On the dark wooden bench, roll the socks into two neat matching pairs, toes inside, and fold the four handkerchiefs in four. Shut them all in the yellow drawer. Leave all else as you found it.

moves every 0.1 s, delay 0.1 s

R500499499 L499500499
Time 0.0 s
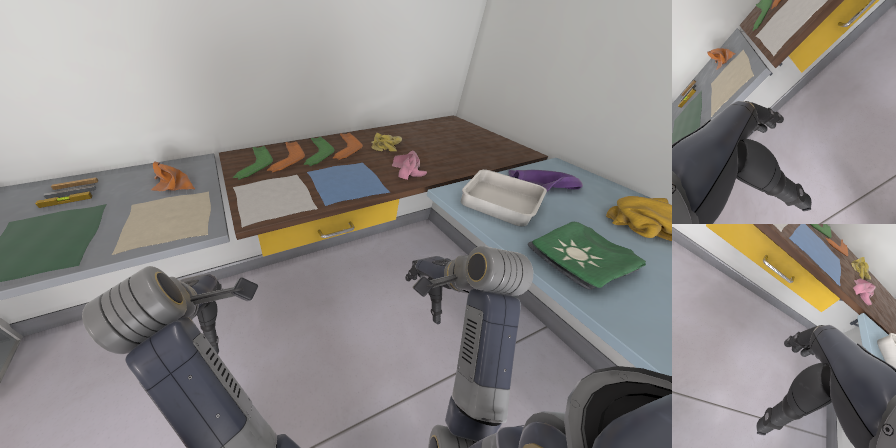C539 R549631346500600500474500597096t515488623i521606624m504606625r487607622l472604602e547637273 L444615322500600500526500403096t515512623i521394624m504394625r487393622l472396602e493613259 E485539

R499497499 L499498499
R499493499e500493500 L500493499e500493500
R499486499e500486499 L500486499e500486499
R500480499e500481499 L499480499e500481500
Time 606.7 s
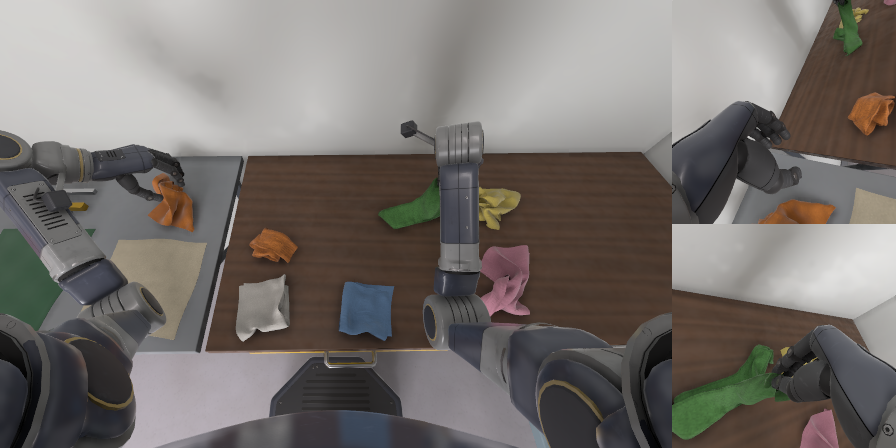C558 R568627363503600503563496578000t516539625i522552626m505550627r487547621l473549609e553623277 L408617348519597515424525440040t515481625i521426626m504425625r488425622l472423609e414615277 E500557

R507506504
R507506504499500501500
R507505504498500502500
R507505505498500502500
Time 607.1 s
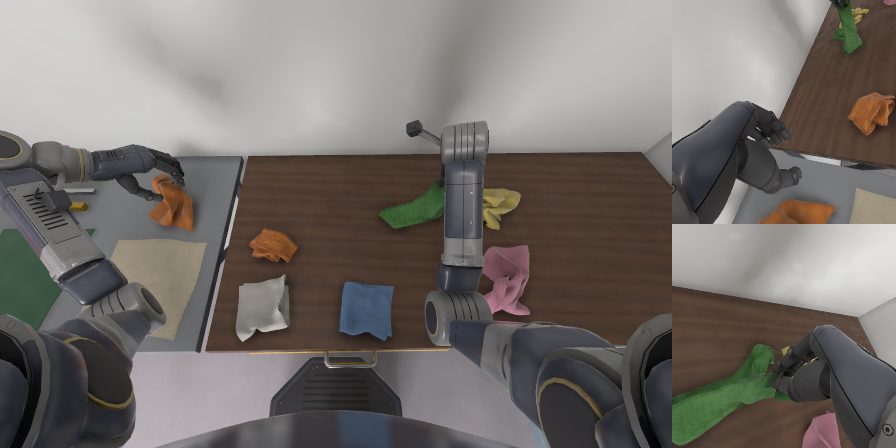C558 R570630365500600500563500578000t516539625i522552626m505550627r487547621l473549609e554622279 L408617348519597515424525440040t515481625i521426626m504425625r488425622l472423609e414615277 E500557

R508506505498500502500
R508507505498500502500
R508507506498500502500
R507507507498500502500
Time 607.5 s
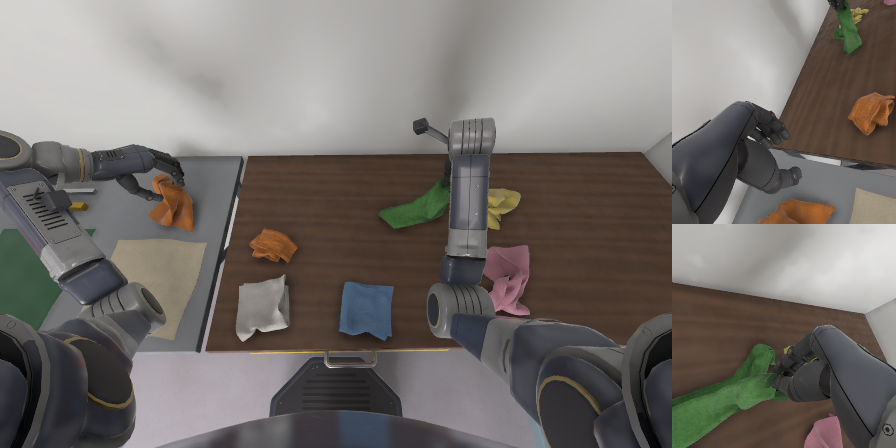C558 R574633367497600496563505578000t516539625i522552626m505550627r487547621l473549609e555621281 L408617348519597515424525440040t515481625i521426626m504425625r488425622l472423609e414615277 E500557

R507507506498500502500
R508507506498500502500
R508507507498500501500
R507507508498500501500
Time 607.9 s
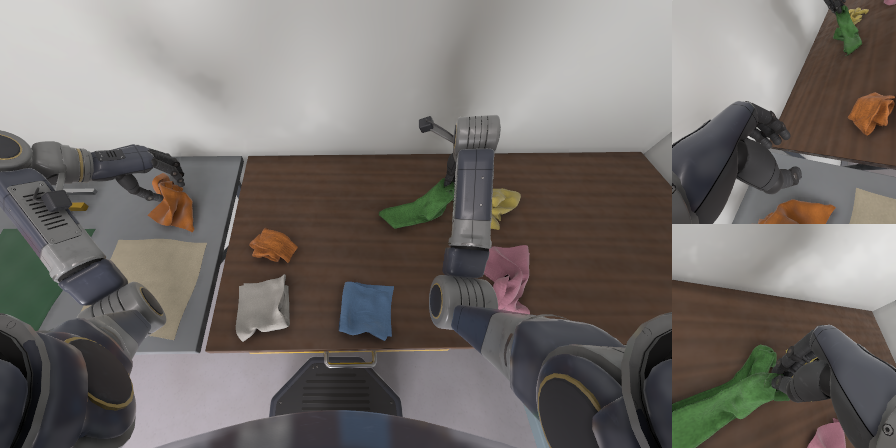C558 R577637371494600493563509577000t516539625i522552626m505550627r487547621l473549609e556619284 L408617348519597515424525440040t515481625i521426626m504425625r488425622l472423609e414615277 E500557

R507508508498499502500
R507508508498499502500
R507507509
R507507509499500501500
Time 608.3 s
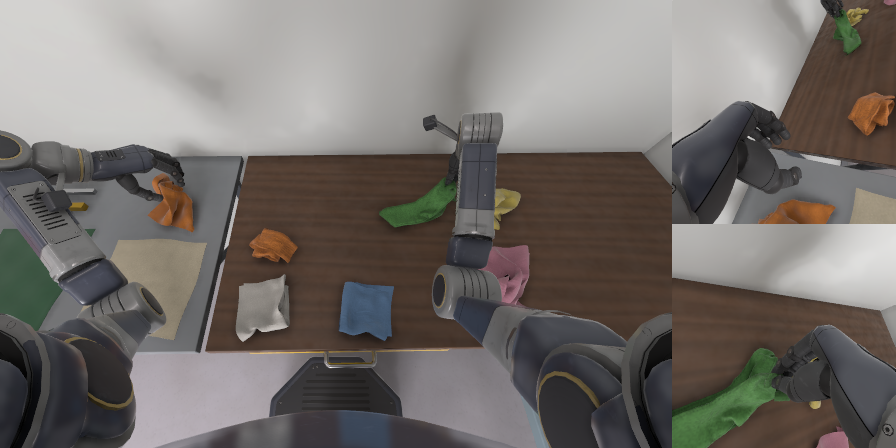C558 R579640375492599490562513578000t516539625i522552626m505550627r487547621l473549609e557617288 L408617348519597515424525440040t515481625i521426626m504425625r488425622l472423609e414615277 E500557

R506507509498500502500
R506507508498499502500
R506507508498499502500
R506507508
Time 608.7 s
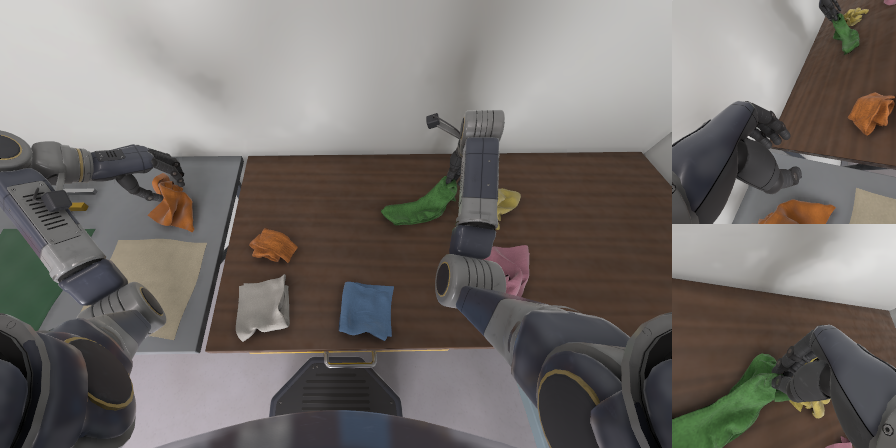C558 R582644379489598486560518578000t516539625i522552626m505550627r487547621l473549609e559613292 L408617348519597515424525440040t515481625i521426626m504425625r488425622l472423609e414615277 E500557

R506506509499500501500
R505506508499500501500
R504505508499499501500
R504506507498499501500
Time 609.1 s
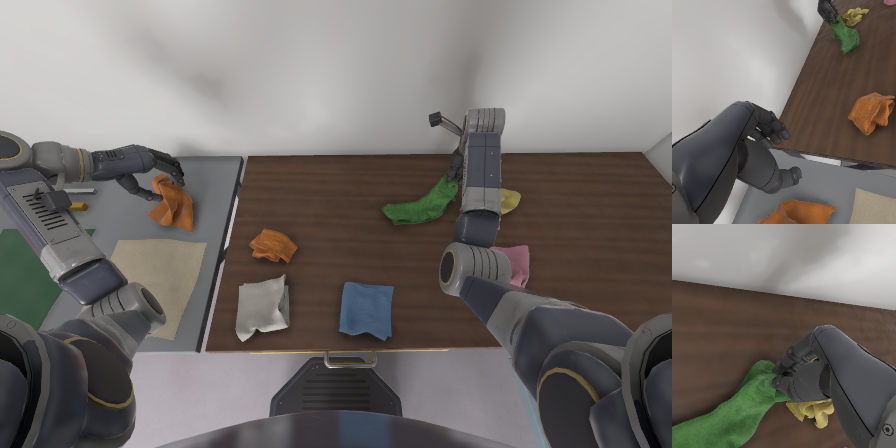C558 R584647383488598484559520578000t516539625i522552626m505550627r487547621l473549609e560610295 L408617348519597515424525440040t515481625i521426626m504425625r488425622l472423609e414615277 E500557

R504505507498500501500
R504505506499500501500
R504505506499499502500
R504504506
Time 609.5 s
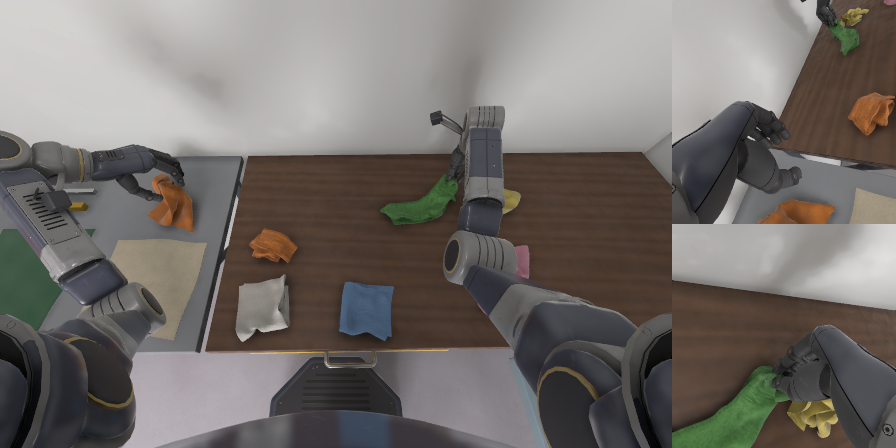C558 R585649386486597481558524578000t516539625i522552626m505550627r487547621l473549609e562606299 L408617348519597515424525440040t515481625i521426626m504425625r488425622l472423609e414615277 E500557

R503504505499500501500
R503504504499500501500
R503503504499499501500
R502503504499499501500
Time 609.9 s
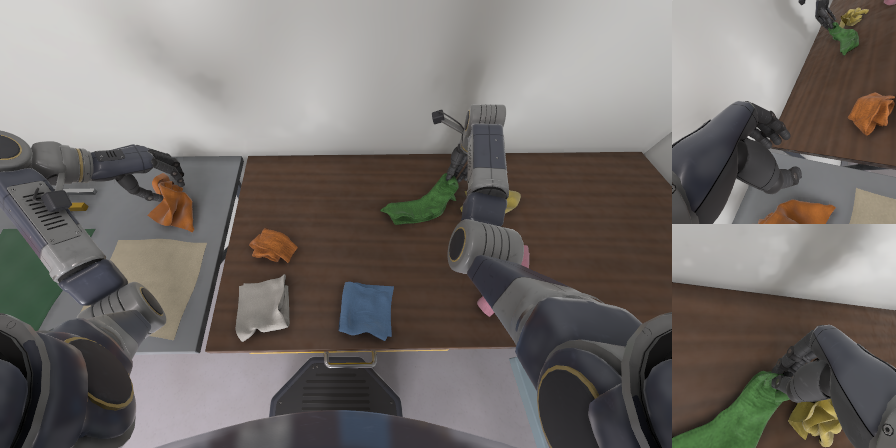C558 R586651389484597479557526578000t516539625i522552626m505550627r487547621l473549609e563602302 L408617348519597515424525440040t515481625i521426626m504425625r488425622l472423609e414615277 E500557

R502503504
R502502504499500501500
R502502503
R502502503499499500500
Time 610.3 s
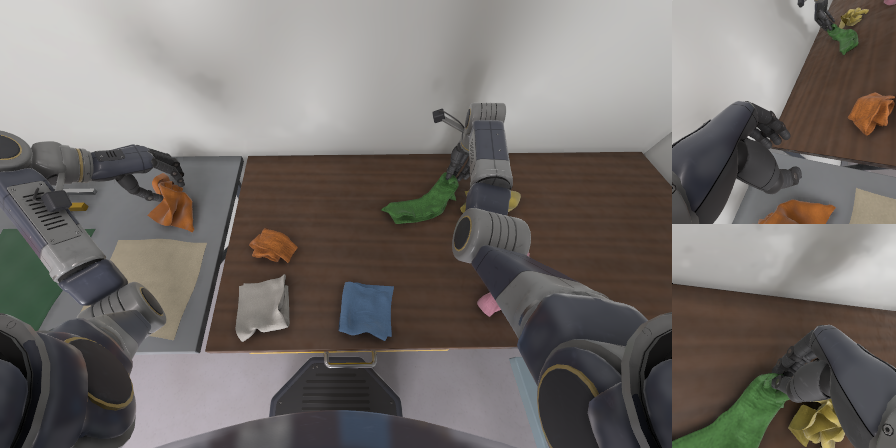C558 R587653391483596478557528578000t516539625i522552626m505550627r487547621l473549609e564598304 L408616348519597515424525440040t515481625i521426626m504425625r488425622l472423609e414615277 E500557

R502503502499499500500
R502501502499500501500
R501501502
hold
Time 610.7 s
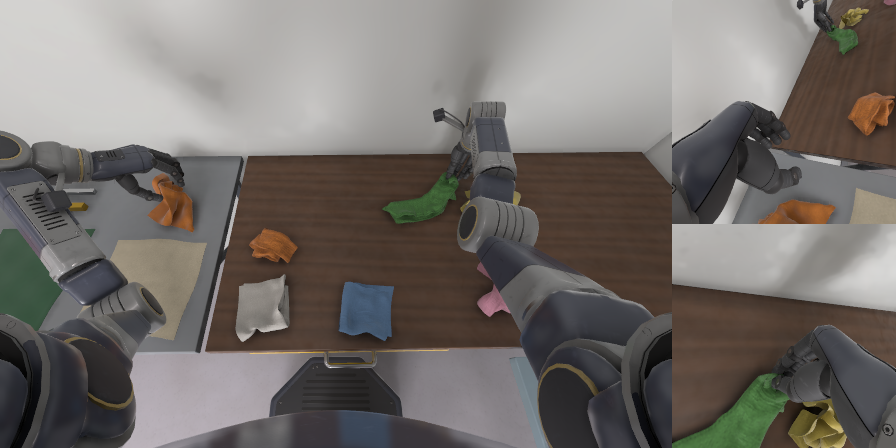C558 R588654392483595476556530577000t516539625i522552626m505550627r487547621l473549609e566594307 L408616348519597515424525440040t515481625i521426626m504425625r488425622l472423609e414615277 E500557

R500500499
hold
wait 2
R501500498501499500500
R501502498502499499500
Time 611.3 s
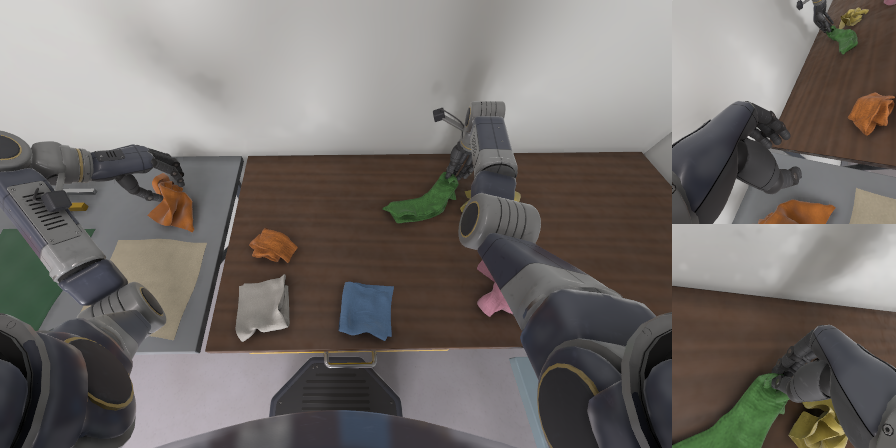C558 R588654393483596476556530578000t516539625i522552626m505550627r487547621l473549609e566594307 L408616348519597515424525440040t515481625i521426626m504425625r488425622l472423609e414615277 E500557

R501503498503500498500
R500504498503500497500
R500505498504500497500
R501505498505500497500
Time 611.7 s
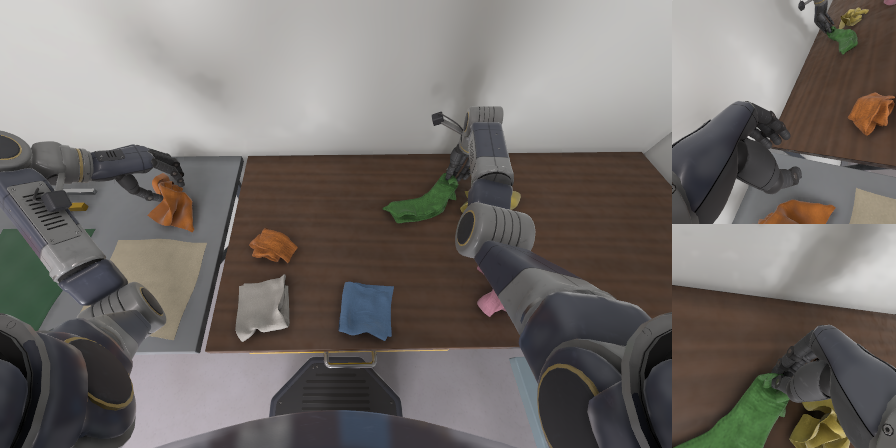C558 R588656392486597480556524579000t516539625i522552626m505550627r487547621l473549609e564599304 L408616348519597515424525440040t515481625i521426626m504425625r488425622l472423609e414615277 E500557

R501505498505499497500
R501504498504499498500
R501503498503500498500
R501502498
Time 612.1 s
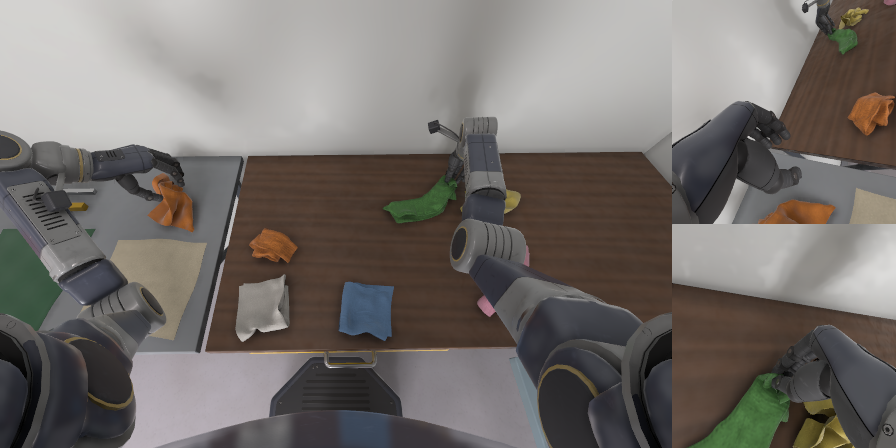C558 R589658392490599486556517581000t516539625i522552626m505550627r487547621l473549609e563604300 L408616348519597515424525440040t515481625i521426626m504425625r488425622l472423609e414615277 E500557

R500501499501500499500
hold
hold
hold
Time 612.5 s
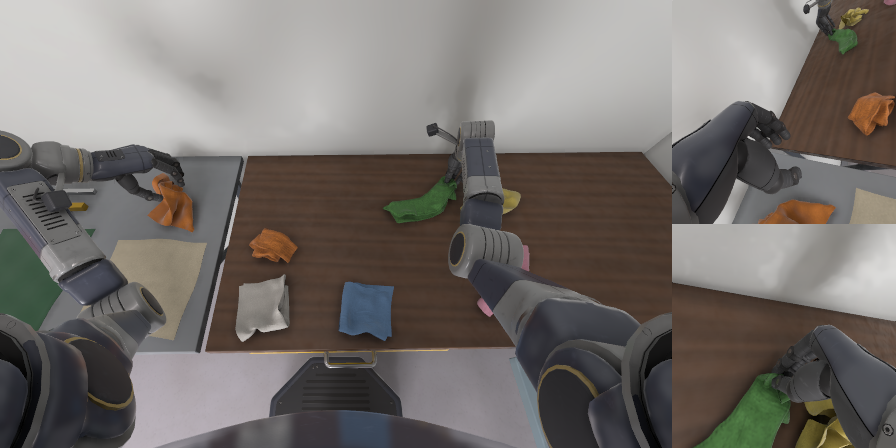C558 R589659392492599488557515581000t516539625i522552626m505550627r487547621l473549609e563604300 L408616348519597515424525440040t515481625i521426626m504425625r488425622l472423609e414615277 E500557

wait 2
Ri497478489m500486492l499501500
Rt503528486i498488494m499495495r499507502l499506501
Rt500501497i499508500m499512500r499515501l497519501
R501499499t500481500i500521500m500520500r498528502l500522500
Rt500475500i499521499m501523499r500520499l501520499
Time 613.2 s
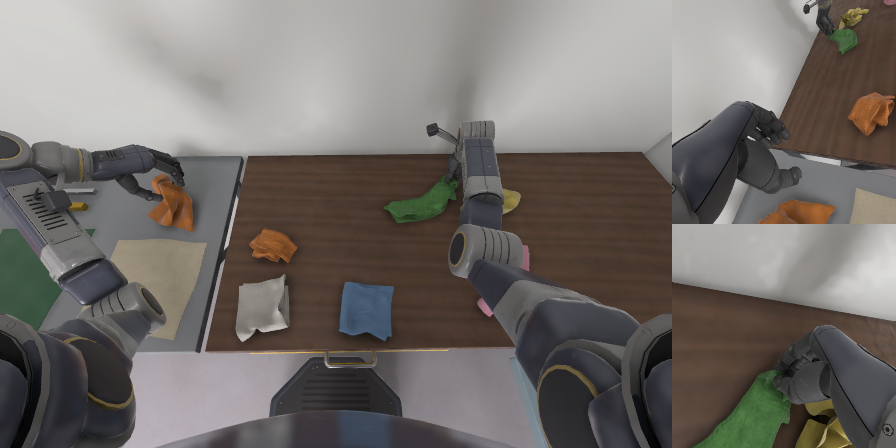C558 R589659392492599487557515581008t515538623i521561626m504561626r486563623l471565611e563604300 L408617348519597515424525440040t515481625i521426626m504425625r488425622l472423609e414615277 E500557

Ri500516499m501515499r502511499
R500499499t500492500i500506499r502504499l501506499
Ri500501500m500501500
hold
